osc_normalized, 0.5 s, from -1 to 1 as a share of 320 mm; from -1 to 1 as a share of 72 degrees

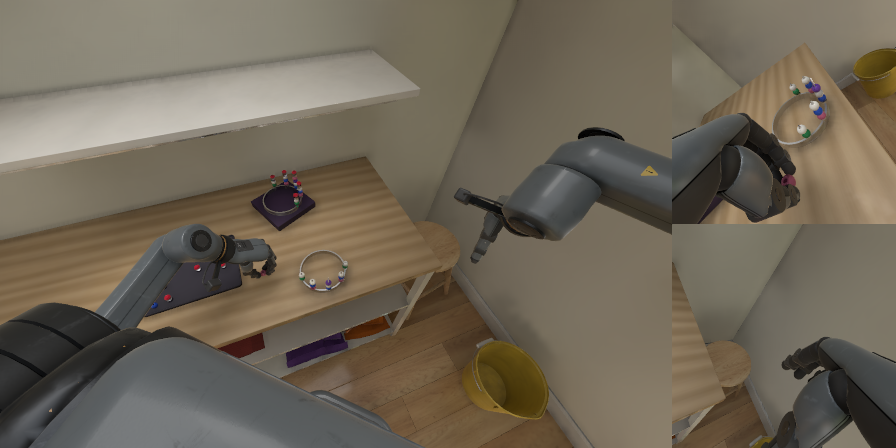R 520 -144 1073, 0 0 -100, 96 -28 0, 96, tips 17 -13 122, 29 106 123, 6 107 125, -18 107 121. L 362 336 874, -1 1 -100, -81 58 2, 9, tips 17 -34 124, 25 -61 125, 6 -57 124, -13 -41 60. Camera 121 28 1500, 58 23 -78, 36 -93 0

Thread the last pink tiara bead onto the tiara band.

[0.000, 0.000, 0.000, 0.000, 0.000, 0.000, -1.00, 0.000, 0.000, 0.000, 0.000, 0.000, 0.000, 0.000, 0.000, 0.000, 0.000, 0.000, 0.000, 0.116, -0.404, 0.061, 0.006, -0.006, 0.001, 1.00, 0.000, 0.000, 0.000, 0.000, 0.000, 0.000, 0.000, 0.000, 0.000, 0.000, -0.003, -0.004]
